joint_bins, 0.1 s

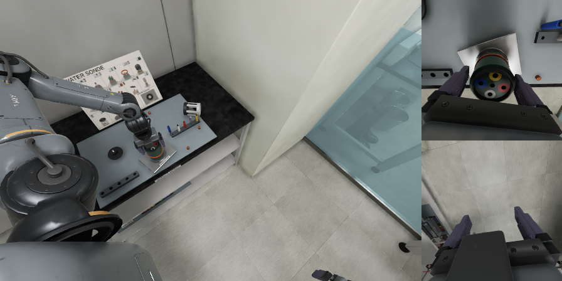R joints 4 1 7 96 1 -100 -8, 455 -300 837, 0 0 -100, 0 -100 0, 94. L joints 57 103 -102 115 -45 -10 -4, 199 542 882, 1 0 -100, 98 -19 1, 91. Torso joints 505. Base. Head 55 59. Camera 199 55 1623, 29 42 -86, 82 -58 0

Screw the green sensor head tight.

128 128 128 128 128 128 128 255 128 128 128 127 127 129 169 248 128 128 128 128 128 128
